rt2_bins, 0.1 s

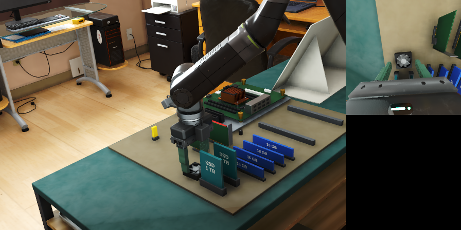R 515 278 47, 0 0 -100, 7 -100 0, 66. Base. Camera -230 970 670, 69 -58 -43, -68 -73 -10

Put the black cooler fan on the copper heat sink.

0 128 128 128 128 128 128 103 128 128 128
